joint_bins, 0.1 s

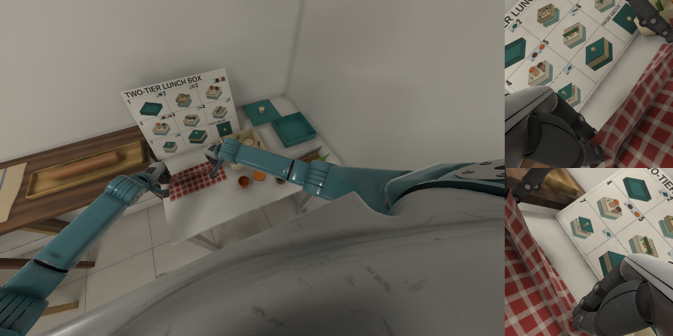R joints 34 11 -52 76 9 -50 30, 525 -26 820, 9 4 -99, 92 39 10, 0, tips 15 41 125, 21 49 125, 5 48 125. L joints 34 34 -57 88 19 -44 38, 517 167 822, 10 -3 -99, -95 30 -11, 0, tips 14 -40 125, 22 -49 125, 2 -48 126. Torso joints 388. Base. Head -23 59. Camera 105 -26 1428, 47 -20 -86, -39 -92 0

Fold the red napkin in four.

120 129 128 132 118 132 133 0 128 128 128 128 128 128 128 128 128 119 129 131 132 117 133 134 0 128 128 128 128 128 128 128 128 128 128 128 128 128 128 128
